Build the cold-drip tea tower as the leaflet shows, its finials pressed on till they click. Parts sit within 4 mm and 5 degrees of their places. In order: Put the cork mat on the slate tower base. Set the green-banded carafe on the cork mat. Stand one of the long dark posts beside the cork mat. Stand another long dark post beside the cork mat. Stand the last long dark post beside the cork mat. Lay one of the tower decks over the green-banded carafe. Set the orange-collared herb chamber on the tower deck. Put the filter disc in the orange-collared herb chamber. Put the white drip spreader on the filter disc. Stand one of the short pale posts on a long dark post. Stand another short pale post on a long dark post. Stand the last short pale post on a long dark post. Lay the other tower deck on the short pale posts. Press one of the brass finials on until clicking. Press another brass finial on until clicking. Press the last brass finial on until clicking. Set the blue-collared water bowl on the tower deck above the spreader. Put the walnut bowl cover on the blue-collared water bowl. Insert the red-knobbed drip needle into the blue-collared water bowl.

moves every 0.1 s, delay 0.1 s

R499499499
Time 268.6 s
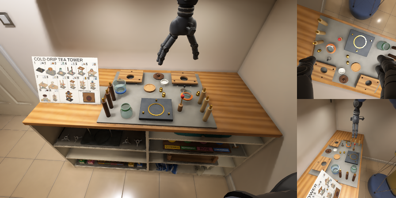C544 R536575403500600499402500479152t500408677i515590678m485590678e624469341 E489544

B501503503
R499498498 B505512510
B509524519
B512535529
B515545537
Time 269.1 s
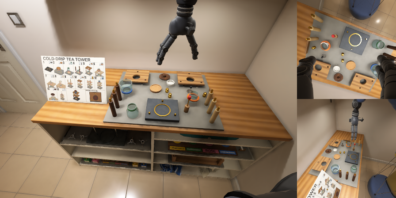C544 R534575403500600499402499479152t500408677i515590678m485590678e625468340 E489544

B518552543
B520557547
B520560549
B520559549
B519556546
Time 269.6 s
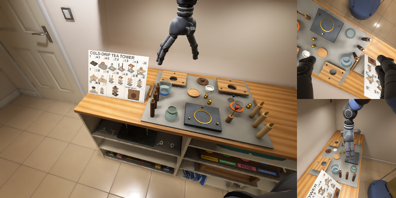C544 R535575403500600499402500479152t500408677i515590678m485590678e630468338 E489544

B517550542
B514542535
B511532527
B508520517
hold
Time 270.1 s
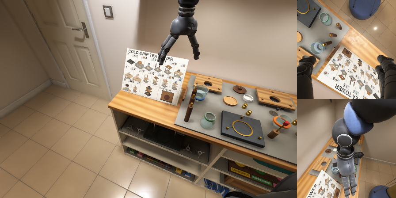C544 R537574403501600499402501479152t500408677i515590678m485590678e629468339 E489544

hold
hold
hold
hold
hold
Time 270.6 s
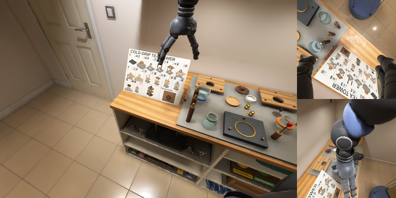C544 R536575403500600499402500479152t500408677i515590678m485590678e624469341 E489544

hold
hold
E498500
E483496
E454489
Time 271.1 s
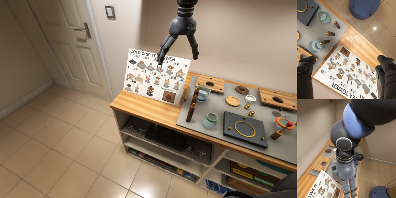C544 R535575403500600499402500479152t500408677i515590678m485590678e624469342 E488544

E420481
E391473
E373469
E371469
E384472
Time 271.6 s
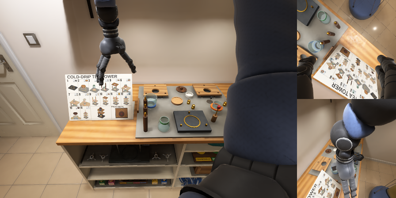C537 R451577397501600499424500435152t500408677i515590678m485590678e558471385 E460537

E412479
E447487
hold
R500499498
hold
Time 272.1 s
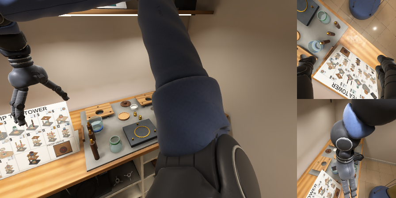C531 R393578365501600500453500412152t500408677i515590678m485590678e497472393 E438532

hold
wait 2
R505495504t500505500i500495500m500495500e507494497
R511494512t500512500i500488500m500488500e514489495
R518500522e521497503
R523509530t500510499i500490499m500489499e525510512
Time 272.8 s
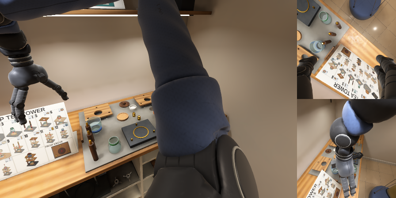C531 R395578367501600500454500411148t500414677i515584679m485584679e500469392 E438532

R527517536500501500500t500508500i500490500m500490500e527518517
R528522539t500507500i500496500m500496500e527518517
R528524538501502500500t500506500i500495500m500496500e526509509
R528524537501503500500t500502502i500494501m500493501e525509508
R528523536501504500500t500497500i500498500m500498500
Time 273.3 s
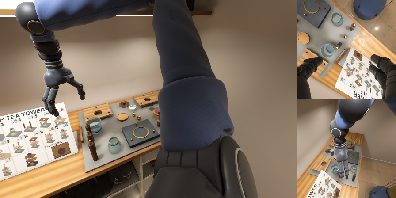C531 R408588387501600499452499412122t500427677i515572678m485572678e514475398 E438532

R528525537501504500500t500499500i500499500m500499500
R528527537501504500500t500514501i500489501m500490501
R528527537501504500500t500503499i500501499m500501499
R527527536501505499500t500507500i500495500m500496500e521526513
R527527535501505499500t500494498i500506499m500506499e519527513
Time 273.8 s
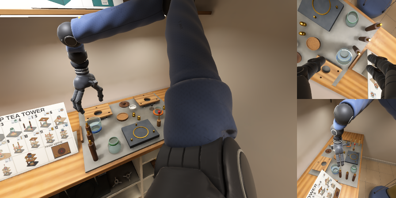C531 R423603408500600499446499416107t500435678i515564679m485564679e529486405 E438532

R526528535501505500500t500496499
R527529535501504500500
R527530535501504500500
R525531534501504500500
R525532533501503500500
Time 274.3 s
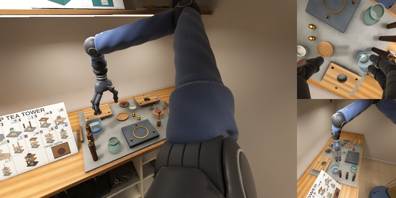C531 R437619428501600499439499421117t500429677i515569678m485569678e540499411 E438532

R524534532501502500500
R523535529e507526508
R520534526502501500500e505524507
R515532520e501519506
R511528513e497515505
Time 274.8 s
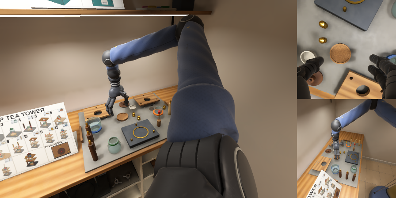C531 R450639446501600499436500423118t500429677i515569678m485569678e545511414 E438532

R506521506501500500500e496512504
R502514501
R500506499
hold
hold
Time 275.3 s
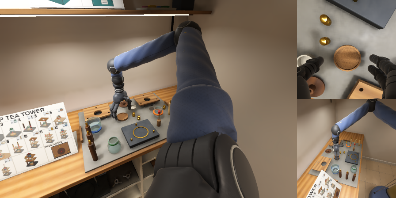C531 R453650450501600500436501423118t500429677i515569678m485569678e545516416 E438532

hold
hold
R500498498
R500497497
hold
R500497498
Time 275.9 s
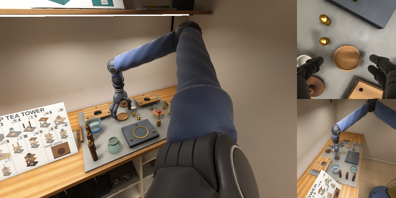C531 R452650450501600500436501423118t500429677i515569678m485569678e545516416 E438532

hold
R500498499
R500500499t500508500i500495500m500495500
R500508499t500515500i500488500m500488500
R500515500i500488500m500488500
R501516500500500501500t500507500i500488500m500488500
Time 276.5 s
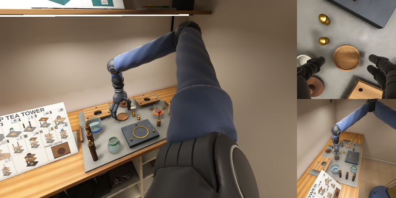C531 R452651450501600500436501423106t500436677i515565678m485565678e544516416 E438532

R501511499t500502500i500488500m500488500
R501505498t500502500i500495500m500495500
Rt500505500i500495500m500495500
Rt500508500i500497500m500496500
Rt500499500i500495500
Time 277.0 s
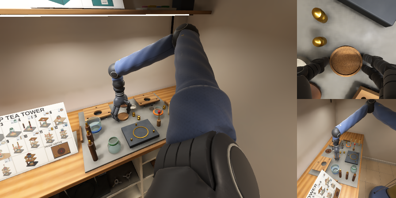C531 R452657450500600500436500423084t500444677i515551678m485551678e543518416 E438532

Rt500503500i500492500m500492500
Rt500508499i500490499m500488499
Rt500511499m500490499
Rt500514499i500491499m500489499
R501497499
R501490499
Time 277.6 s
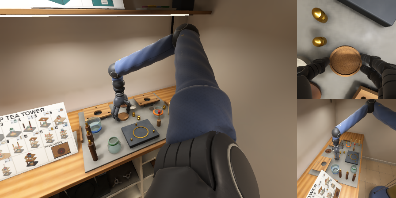C531 R452657450500600500436500423078t500446676i515546678m485547678e543518417 E438532

R502482497
R505474492
R510470486499502500500
R517472478499505500500
R523477472500509499500e536515496
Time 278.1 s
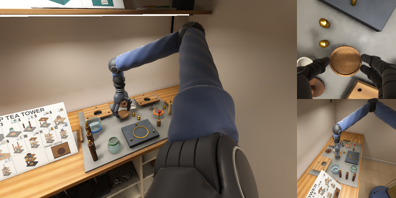C531 R455647447500600500435500424078t500446677i515546678m485547678e550516415 E438532

R525482469500512499500e537523496
R525488468499513499500
R521493473499512499500
R515496480499509499500
R512497485499508499500
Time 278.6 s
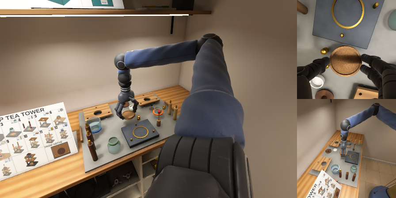C531 R466639432499600500421499439078t500446677i515546678m485547678e570529413 E438532

R511498486500507499500
R511497486500506499500e513513497
R510497486500506499500e510505497
R509498488500505500500e510501496
R508499488499504500500e509499496
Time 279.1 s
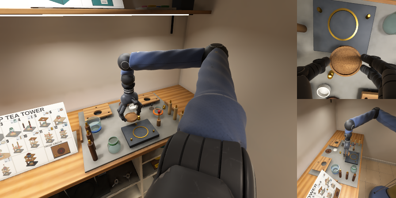C531 R472638425500600500414500450078t500446677i515546678m485547678e578538411 E438532

R509499488499504499500e508500497
R508499488500504499500e507495497
R508500489500504500500e507487495
R508499489500504500500e507481494
R509498488500505500500e506475493
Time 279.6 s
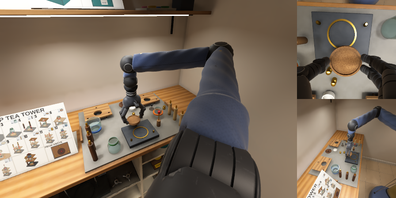C531 R477639420500600499410500457078t500446677i515546678m485547678e582535409 E438532

R515502480499506500500e510468489
R522506472499506500500
R522510473500504500500
R517513479
R509514488
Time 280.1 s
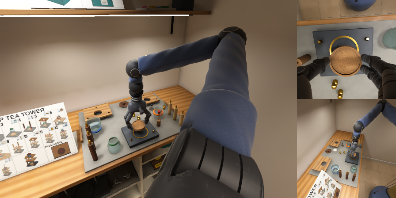C531 R486642409500600500406500465078t500446677i515546678m485547678e587520403 E438532

R503512495
R500506498
hold
R500498499
hold
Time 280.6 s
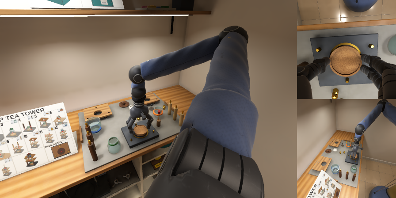C531 R488648406500600499406500466078t500446677i515546678m485547678e587520403 E438532

hold
hold
R500499498
R500500498
R500501499
R500503499
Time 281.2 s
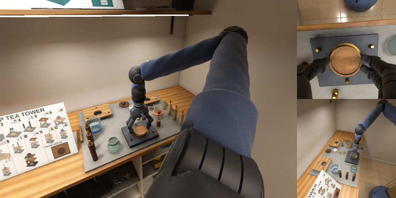C531 R488648406500600499406500466078t500446677i515546678m485547678e587520403 E438532

R500504499501500500500
R500503499
R500501498
R500501498
R500501498
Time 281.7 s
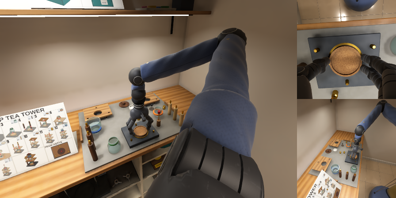C531 R488650406500600500406500466078t500446677i515546678m485547678e587522404 E438532

R500501499
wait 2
R500499498t500510499i500493499m500491499
R500498498t500504500i500497500m500497500
R500497499t500499500i500501500m500501500
R500495499t500498500i500502500m500502500
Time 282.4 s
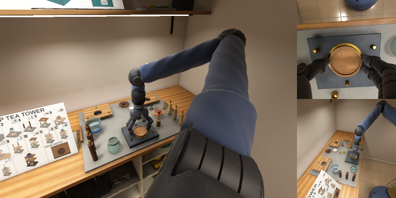C531 R488651406501600500406501466079t500446676i515546678m485547678e587522404 E438532

R501488498t500497500i500503500m500503500
R500481498t500496500i500504500m500504500
R497474496t500491500i500513500m500512500e499485495
R492472493500501499500t500494500e493477497
R482473486500502499500t500497500e487489504
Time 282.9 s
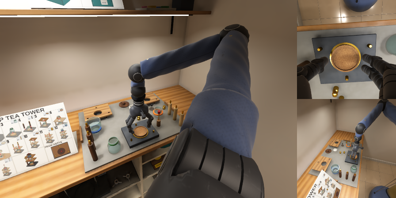C531 R488644406500600500406500466090t500440677i515552678m485553678e587517402 E438532

R474475480500502500500t500501500e485506510
R475483480500503500500t500501500e485514512
R480489483500503500500
R482491484499503500500
R481490484499503500500e478480503
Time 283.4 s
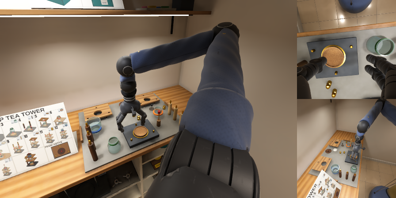C531 R477633397501600501405501470101t500437677i515560678m485561678e578517406 E438532

R478491483500503500500e469459498
R475492481500504501500e465458496
R474493479499504501500e469473499
R473496478499504501500e467482501
R472500478e464486502
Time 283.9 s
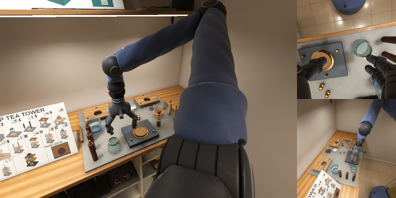C531 R464629388502600500403502476101t500437677i515560678m485561678e559497406 E438532

R476505481500501501500
R483510486
R491512493
R497510498
R501505499
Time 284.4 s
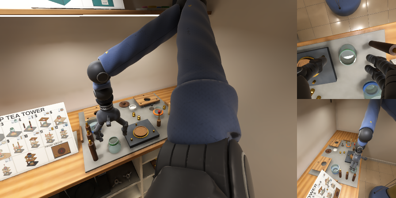C531 R454634380502600500402502478101t500437677i515561678m485561678e541491407 E438532

hold
hold
hold
R499506499t500505500i500496500m500496500
R499513499t500512500i500488500m500488500
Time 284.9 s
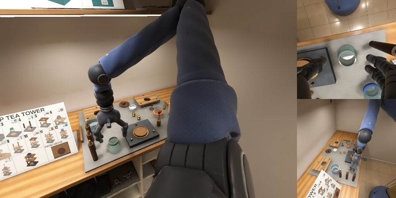C531 R453635380501600500402501478101t500437677i515561678m485561678e541492408 E438532

R500515500500501501500t500512500i500488500
R501513499i500488500m500488500
R501511499t500504500i500488500m500488500
R500508498t500510500i500488500m500488500
Rt500511500i500488500m500488500
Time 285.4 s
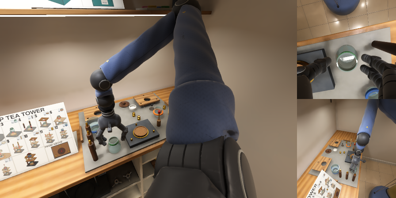C531 R453643380501600500402501479074t500450677i515546678m485546678e538496410 E438532

Rt500512500i500488500m500488500
Rt500512500i500495500m500495500
Rt500506500i500495500m500495500
R500499499t500501500i500499500m500499500
Rt500504499i500494499m500494499
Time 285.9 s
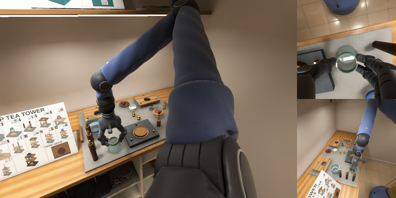C531 R453644380500600500402500479047t500464677i515533678m485533678e537497410 E438532

Rt500510498i500491498m500491498
Rt500514496i500488497m500488497
hold
Rt500515496i500488497m500488497
Rt500514496
R501499498
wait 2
R500499499
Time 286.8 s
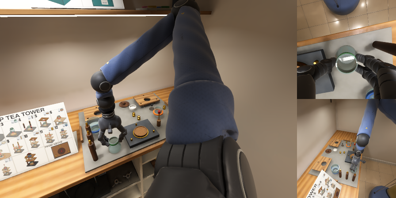C531 R453645380500600500402500479043t500465676i515531678m485531678e537497410 E438532

hold
R500495499
R501488499
R503479500
R507471503
R513469508
R519473512
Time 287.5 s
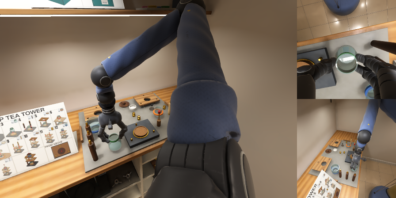C531 R455637381500600500402500479043t500465676i515531678m485531678e544494408 E438532

R522477516
R523483517
R523488516e537523499
R522490515e536531501
R522492515e530518496
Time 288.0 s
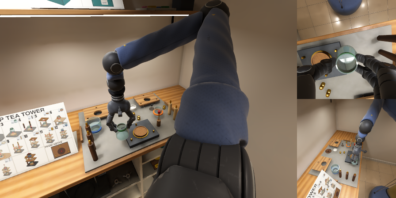C531 R466626389500600499402499479043t500465676i515531678m485531678e566501406 E438532

R523495515500499499500e522494488
R523496515e516476483
R524497516501500499500e515473481
R528500520e520485483
R529504521e522496486
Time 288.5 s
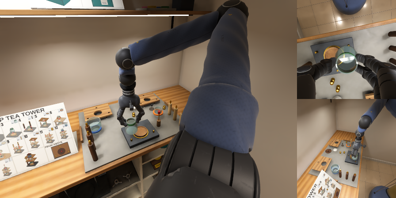C531 R478624399500600499402500479043t500465676i515531678m485531678e578497399 E438532

R524510517
R516513510
R507513504
R502510500
hold
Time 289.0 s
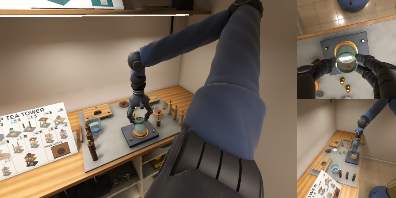C531 R488630407500600499402500479043t500465676i515531678m485531678e586497395 E438532

hold
hold
R500498498
hold
hold
